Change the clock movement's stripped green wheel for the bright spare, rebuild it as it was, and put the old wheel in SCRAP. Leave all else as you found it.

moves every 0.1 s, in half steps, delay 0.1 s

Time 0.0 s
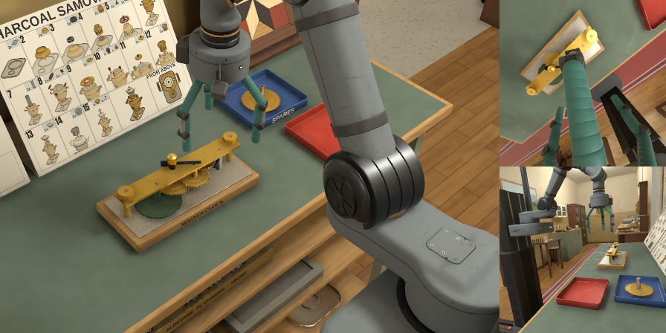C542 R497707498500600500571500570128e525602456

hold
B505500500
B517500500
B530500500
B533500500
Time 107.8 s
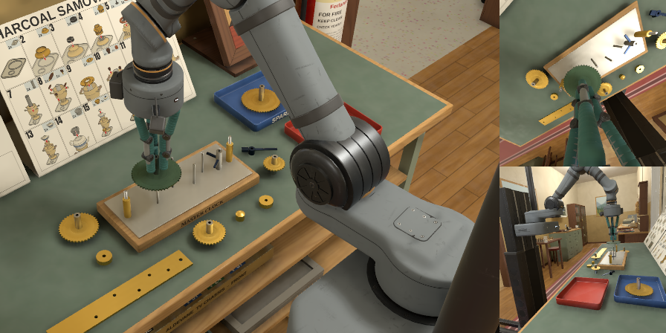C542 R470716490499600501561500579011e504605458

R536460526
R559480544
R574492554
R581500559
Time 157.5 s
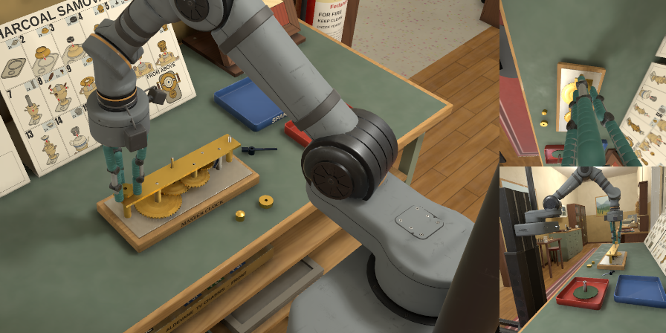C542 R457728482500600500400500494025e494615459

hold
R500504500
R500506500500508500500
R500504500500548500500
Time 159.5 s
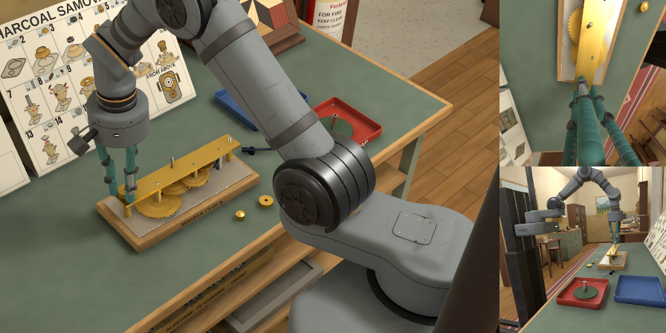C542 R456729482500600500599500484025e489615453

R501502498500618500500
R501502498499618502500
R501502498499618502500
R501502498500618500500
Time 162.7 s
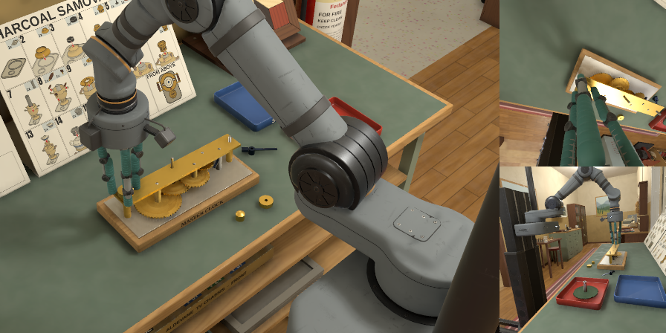C542 R457729481500600501448499585035e492614458

R500500500498382499500
R500500500500382500500
R500500500500392500486
R500500500500432500500
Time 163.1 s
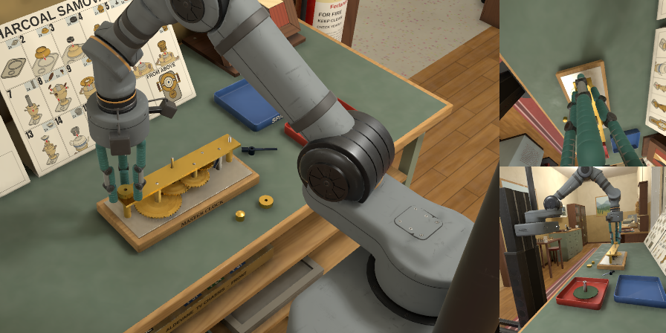C542 R457729481500600500400500505034e493615459

hold
hold
hold
R500500500500500500500
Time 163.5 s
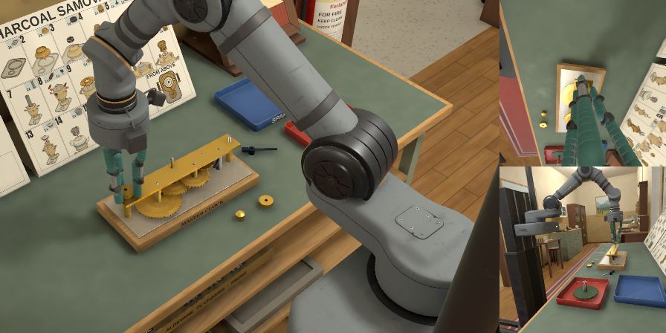C542 R457729481500600500400500494026e493615459

R500500500500500500493
R500500500500500500504
hold
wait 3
R500500500500550500500
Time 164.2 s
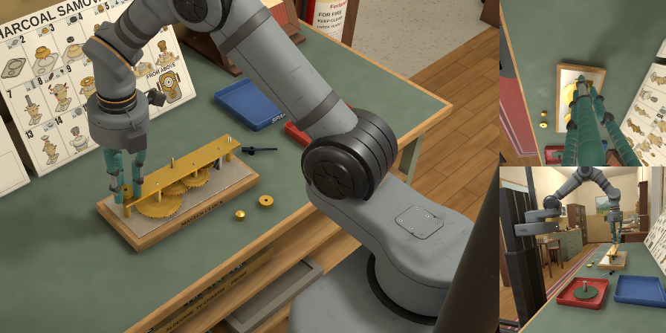C542 R456729481500600500400500494025e493615459

R500500500500598500500e491496492
R500500500500616500500
R500500500500618500500
R502500501499618502500
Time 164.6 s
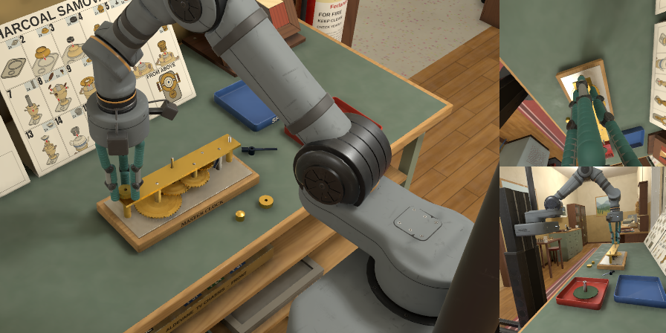C542 R456729481500600500427500568025e492615458

R502500501500618500500
R500500500500618500500
R501500498500618500500
R501500498500618500500
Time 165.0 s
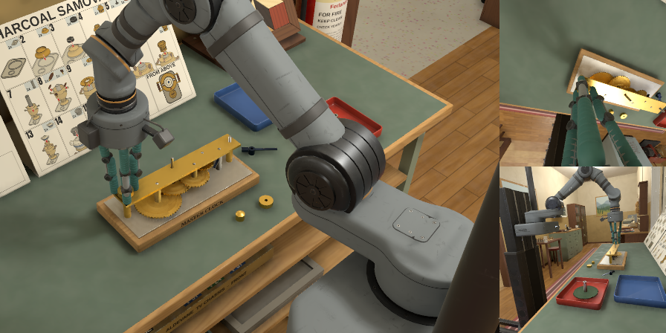C542 R456729482500600500495500600025e491614456

R501500498500618500500
R501500498500618500500
R501500498500618500500
R501500498500618500500
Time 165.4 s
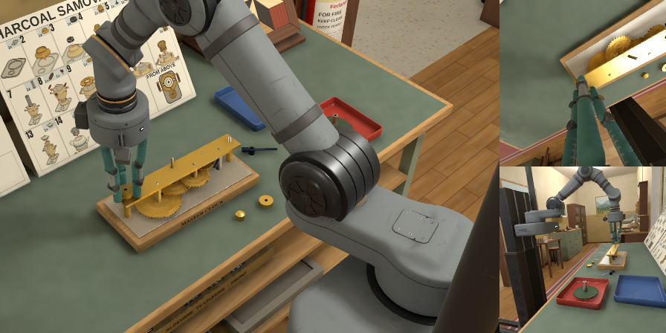C542 R457729482500600500575500566025e490615455

R498500499500618500500
R498500499500618500500
R498500499500616500500
R498500499500618500500
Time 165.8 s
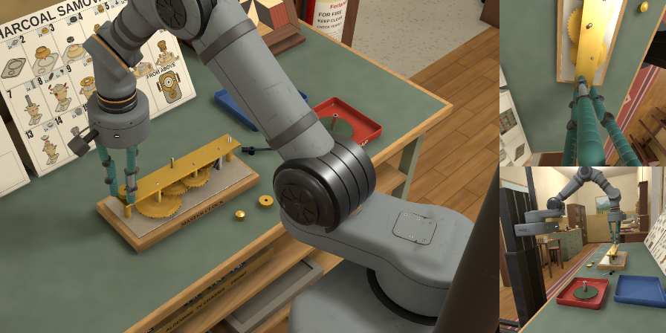C542 R457729482500600500599500484025e489615453

R498500499500618500500
R498500499500618500500
R498500499500618500500
R498500499500618500500
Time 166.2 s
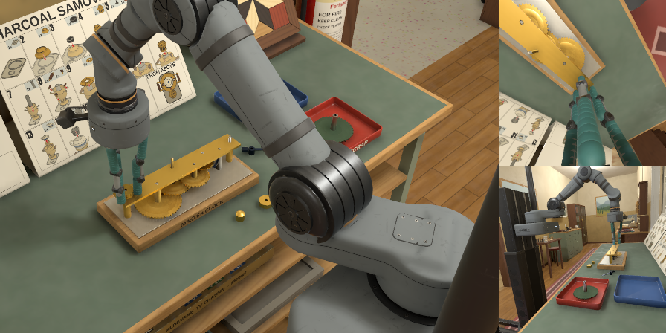C542 R457729481500600500549500413025e488616451

R497500501500618500500
R497500501500618500500
R499500502500608500510
R499500502500568500500
